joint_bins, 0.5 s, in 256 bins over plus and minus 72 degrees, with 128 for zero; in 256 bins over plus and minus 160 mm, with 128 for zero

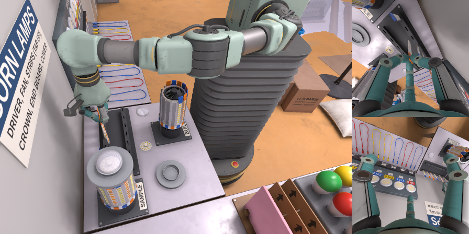R joints 128 4 -102 55 -103 133 92, 522 -22 1239, 0 0 -100, 0 100 0, 142, tips 0 -82 147, 71 41 147, -71 41 147. L joints 102 41 -110 59 -107 100 -9, 613 385 952, 0 0 -100, 99 10 0, 0, tips 0 8 146, 6 -5 144, -5 -5 144. Torso joints 341. Base. Camera 450 822 1449, -11 -66 -75, -99 9 7

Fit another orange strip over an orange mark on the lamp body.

128 128 128 128 128 128 128 255 128 128 128 128 128 128 128 128 128 155 148 123 174 127 139 78 0 128 128 128 128 128 128 128 128 128 128 128 128 128
